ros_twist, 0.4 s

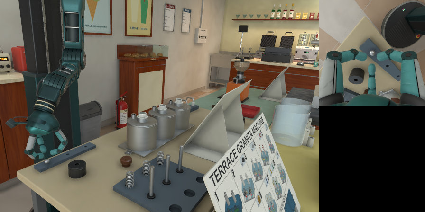R 277 -302 843, 0 0 -100, -25 97 0, 27, tips 0 -22 136, 19 11 136, -19 11 136. Base. Camera 949 -687 1246, -50 82 -29, 84 53 5

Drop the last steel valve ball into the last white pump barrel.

twist: {linear: {x: -0.002, y: -0.002, z: -0.019}, angular: {x: 0.00, y: 0.00, z: 0.00}}
gripper: {position: 0.028}
thumb: {thumb_x: 0.000, thumb_y: -0.003, thumb_z: 0.000}
index: {index_x: 0.000, index_y: 0.000, index_z: 0.000}
middle: {middle_x: 0.000, middle_y: 0.000, middle_z: 0.000}
cmd_vel: {linear: {x: 0.000, y: 0.000}, angular: {z: 0.000}}
